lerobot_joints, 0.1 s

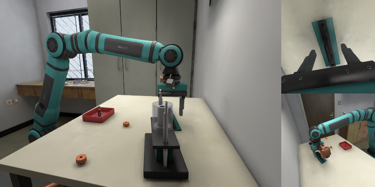R joints 0 21 80 0 78 -109, 867 1 884, 0 0 -100, -95 -32 0, 70. Camera 961 -565 1090, -36 91 -22, 93 36 -2
{"j1.pos": -0.1, "j2.pos": 21.1, "j3.pos": 80.4, "j4.pos": -0.2, "j5.pos": 78.3, "j6.pos": -108.6, "grip.pos": 64}

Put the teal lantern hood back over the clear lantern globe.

{"j1.pos": -0.1, "j2.pos": 21.4, "j3.pos": 82.7, "j4.pos": -0.1, "j5.pos": 75.8, "j6.pos": -108.6, "grip.pos": 64}
